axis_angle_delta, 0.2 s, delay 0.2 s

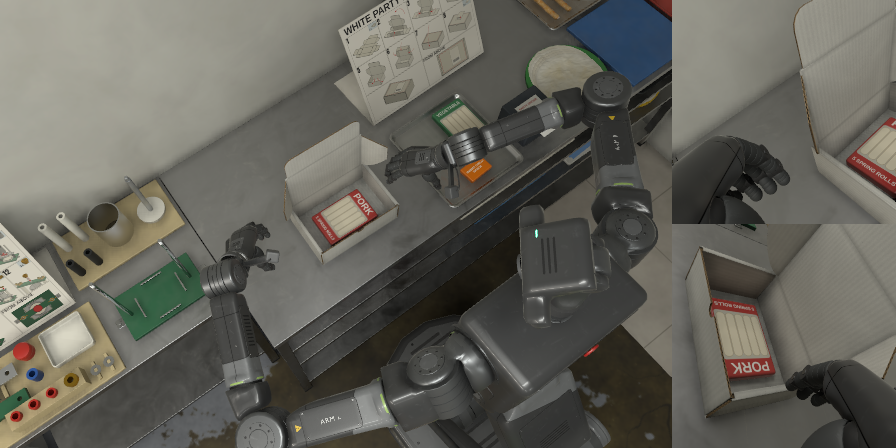R 444 -86 947, 5 -5 -100, 73 68 0, 96, tips 15 -14 122, 21 108 123, 5 108 124, -13 109 120, -28 106 101. L 488 314 1003, -10 -33 -94, -93 38 -4, 64, tips 15 -7 124, 21 -86 125, 4 -86 126, -12 -86 121, -28 -89 109. Base. Camera -43 423 2261, 36 -20 -91, -58 -81 -5

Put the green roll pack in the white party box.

right position: 1.4 -7.9 -0.5; rotation: 0.00 0.00 1.00 17.6; thumb: 0.0 0.0 0.0; index: 0.0 -0.1 0.0; middle: 0.0 0.0 0.0; little: 0.0 0.0 0.0
left position: 0.0 0.0 0.0; gripper: 6.4; thumb: 0.0 0.0 0.0; index: 0.0 0.0 0.0; middle: 0.0 0.0 0.0; ring: 0.0 0.0 0.0; little: 0.0 0.0 0.0
base: 0.0 0.0 0.0
